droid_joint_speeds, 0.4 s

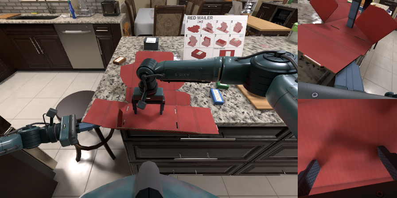R joints 92 11 -102 83 -90 78 -107, 480 2 930, 5 0 -100, 2 100 0, 100. L joints 39 75 -75 104 2 37 -127, 416 212 921, 38 -91 -18, -92 -39 0, 0. Torso joints 414. Base. Head 0 43. Camera 110 0 1347, 73 0 -68, 0 -100 0

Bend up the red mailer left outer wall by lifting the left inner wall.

[0.00, 0.00, 0.00, 0.00, 0.00, 0.00, 0.00, 0.09, 0.80, -0.13, -0.21, -0.08, -1.09, 0.41, 1.24, 1.00, 0.000, 0.000, 0.000, 0.000, 0.00, 0.00]
